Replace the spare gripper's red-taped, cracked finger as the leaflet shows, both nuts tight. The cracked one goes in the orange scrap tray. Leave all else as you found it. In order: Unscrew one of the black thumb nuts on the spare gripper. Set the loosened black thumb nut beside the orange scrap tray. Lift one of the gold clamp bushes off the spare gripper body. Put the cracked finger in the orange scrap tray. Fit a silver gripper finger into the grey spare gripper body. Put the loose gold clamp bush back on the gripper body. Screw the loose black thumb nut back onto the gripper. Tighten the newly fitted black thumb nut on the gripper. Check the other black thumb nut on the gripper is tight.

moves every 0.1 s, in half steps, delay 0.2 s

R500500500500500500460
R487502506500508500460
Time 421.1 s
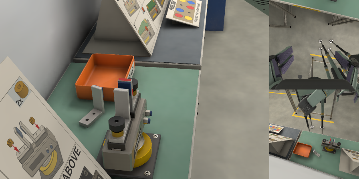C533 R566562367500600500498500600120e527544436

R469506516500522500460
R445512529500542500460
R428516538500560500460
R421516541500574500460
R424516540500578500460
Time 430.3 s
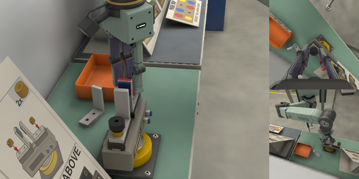C533 R492595404500600500549500413032e528554484

R500500500500612500500e500498500
R500500500500610500500e498504500
R500500500500612500500e502496498
R498500500500612500500e498502498
R500500500500610500500e502492498
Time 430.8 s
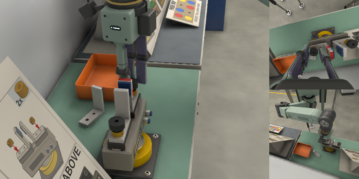C533 R492595404500600500453500412032e528554484

R500500500500610500500
R500500502500604500500e506490499
R500500502500566498500
R500502500500526498500
R500500500500504500500e496504499
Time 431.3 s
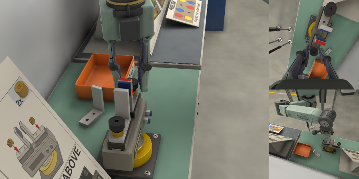C533 R492595404499600500400499493032e530552484

hold
hold
R500500500500500500468
hold
R500500500
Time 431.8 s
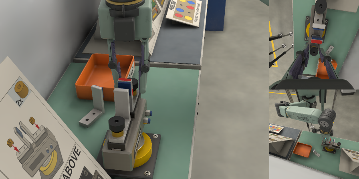C533 R492595404500600500400500504032e529553484

hold
hold
hold
hold
hold
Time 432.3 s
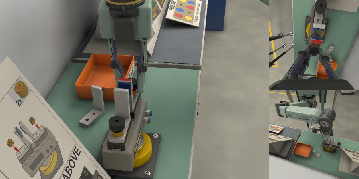C533 R492595404500600500400500504024e529553484

R500500500500492500500
R500500500500454500500
R500500500500414500500
R500500500500392500500
R500500500500388500500
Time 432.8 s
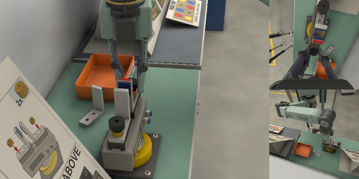C533 R492595404500600500400500491024e528554484

R500500500500388500500e478542495
R500500498500388500500e488522496
R500500498500388500500e496506497
R500500500500388500500
R500500500500390500500e500502502
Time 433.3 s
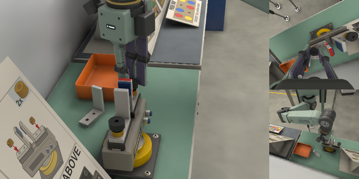C533 R492595404500600500454500411024e524563483

R500500500500390500500e502498502
R500500500500386500500e506490503
R500500500500386500500
R500500500498388500500e502498502
R500500500498388500500
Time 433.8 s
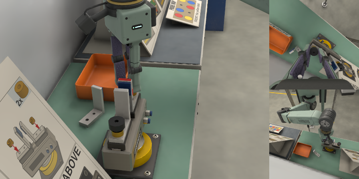C533 R492595404500600500551500414024e524563483

R500500500500390500500e500500500
R500500500500390500500e502496500
R500500500500388500500e504492503
R500500500500388500500e500500500
R500500500500390500500e498506500
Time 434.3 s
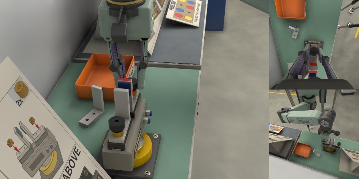C533 R492595404500600500600500498024e524563483

R500500500500390500500e502498500
R500500500500386500500e502498502
R500500500500390500500e502494500
R500500500500388500500
R500500500500388500500e500500500
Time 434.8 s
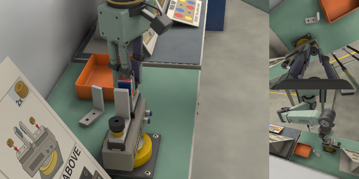C533 R492595404500600500554500584024e524563483

R500500500500390500500e500500500
R500500500500388500500e502496500
R500500500500386500500e500500500
R500502500500396500500
R500502500500432500500
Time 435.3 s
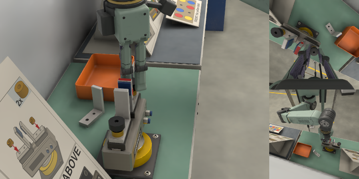C533 R492595404500600500456500590024e524563483

hold
hold
hold
R500502500500500498510
R500502500500500498508
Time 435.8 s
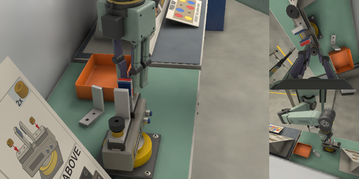C533 R492595404499600500419500558024e523565483

hold
hold
R500498500500524500500
R500498500500568500500
R500500500500600500500
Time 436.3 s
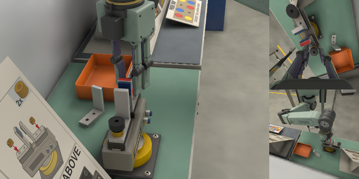C533 R492595404500600500418500558032e523565483

R500500500500610500500e521460507
R500500500500612500500
R500498500500612500500
R502500500500612500500e512482504
R502500500500610500500e506490501
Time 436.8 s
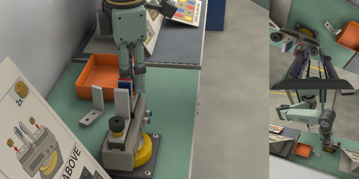C533 R492595404500600500487500599032e527557484

R500500500500612500500e500500500
R500500500500610500500e500498500
R500500500500610500500e496506499
R500500500500612500500e500498498
R500500498500612500500e498504498
